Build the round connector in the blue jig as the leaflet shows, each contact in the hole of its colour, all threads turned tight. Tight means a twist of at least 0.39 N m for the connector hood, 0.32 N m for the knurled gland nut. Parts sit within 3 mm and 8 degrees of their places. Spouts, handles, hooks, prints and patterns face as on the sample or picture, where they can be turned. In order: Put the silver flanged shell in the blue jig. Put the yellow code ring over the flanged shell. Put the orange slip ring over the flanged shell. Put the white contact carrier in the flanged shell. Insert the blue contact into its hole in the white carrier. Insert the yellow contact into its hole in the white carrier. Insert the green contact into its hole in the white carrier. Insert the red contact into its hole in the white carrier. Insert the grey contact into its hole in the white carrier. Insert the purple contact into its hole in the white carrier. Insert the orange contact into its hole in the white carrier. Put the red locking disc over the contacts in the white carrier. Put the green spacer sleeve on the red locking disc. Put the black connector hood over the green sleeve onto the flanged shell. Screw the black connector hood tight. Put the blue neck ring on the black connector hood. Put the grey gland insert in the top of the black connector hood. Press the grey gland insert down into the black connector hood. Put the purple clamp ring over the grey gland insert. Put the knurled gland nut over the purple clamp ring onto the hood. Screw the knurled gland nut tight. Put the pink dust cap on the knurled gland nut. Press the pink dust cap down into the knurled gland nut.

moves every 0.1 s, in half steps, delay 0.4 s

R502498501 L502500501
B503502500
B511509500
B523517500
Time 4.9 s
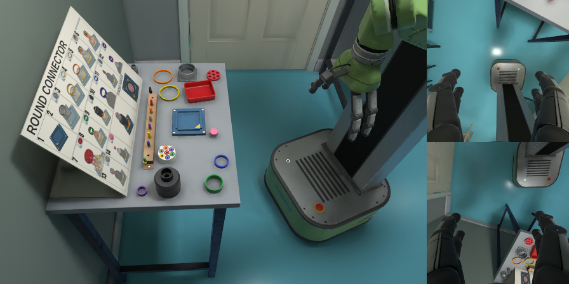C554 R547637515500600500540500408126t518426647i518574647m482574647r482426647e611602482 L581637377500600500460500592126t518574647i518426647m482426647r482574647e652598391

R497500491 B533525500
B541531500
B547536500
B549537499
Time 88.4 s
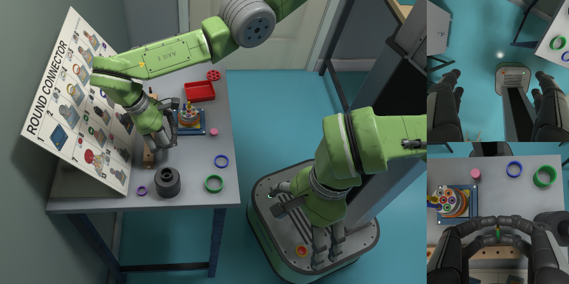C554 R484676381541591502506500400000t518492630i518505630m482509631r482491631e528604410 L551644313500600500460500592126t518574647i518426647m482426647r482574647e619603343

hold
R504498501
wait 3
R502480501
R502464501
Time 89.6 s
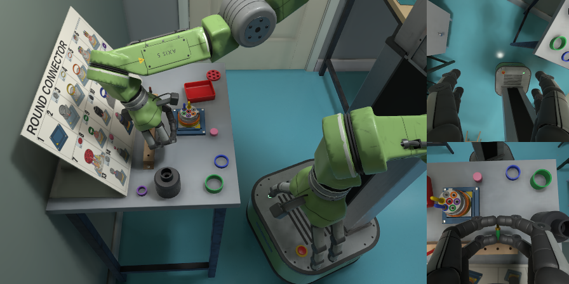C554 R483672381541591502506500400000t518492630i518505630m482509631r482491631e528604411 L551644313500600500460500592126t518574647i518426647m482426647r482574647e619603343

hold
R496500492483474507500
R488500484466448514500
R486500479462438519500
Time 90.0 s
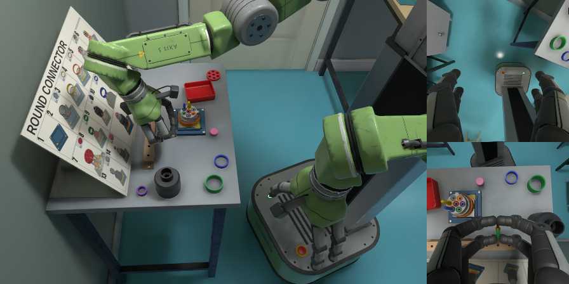C554 R484667381541591502506500400000t518492630i518505630m482509631r482491631e529603411 L551644313500600500460500592126t518574647i518426647m482426647r482574647e619603343

R484502478463436522500
R484502478465436524500
R484502478469438526500
R486502479470438526500
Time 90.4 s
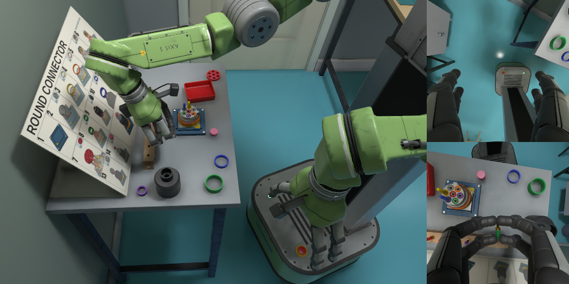C554 R482668379536593498525489404000t518492630i518505630m482509631r482491631e530604411 L551644313500600500460500592126t518574647i518426647m482426647r482574647e619603343

R486502479472436529500
R486504479475436532500
R484504478477436532500
R484502478479436533500
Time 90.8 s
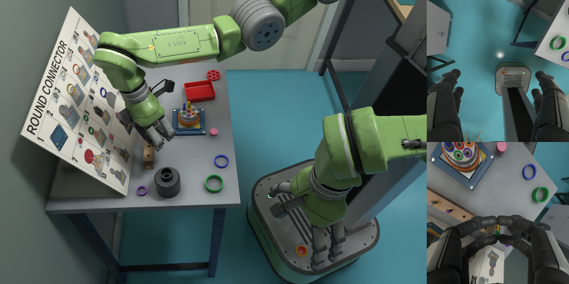C554 R478668374523597488569475432000t518492630i518505630m482509631r482491631e534608413 L551644313500600500460500592126t518574647i518426647m482426647r482574647e619603343

R485502481483440534500
R491500489489464522500
R499500497496488507500
hold
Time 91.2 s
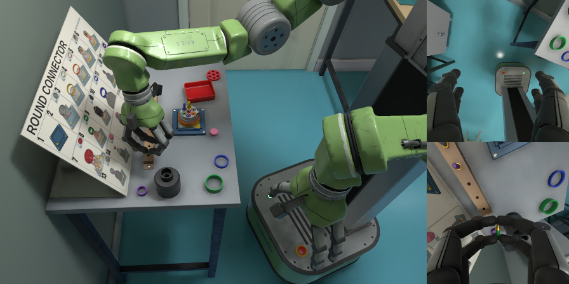C554 R474669368510597477596485477000t518492630i518505630m482509631r482491631e538612414 L551644313500600500460500592126t518574647i518426647m482426647r482574647e619603343

hold
hold
R502514501
R502530501
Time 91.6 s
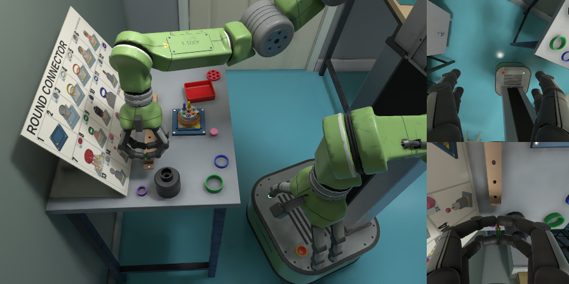C554 R471670365502596471600500506000t518492630i518505630m482509631r482491631e540614415 L551644313500600500460500592126t518574647i518426647m482426647r482574647e619603343

R502540501
R502544501
R504540501
R502530501499500502500
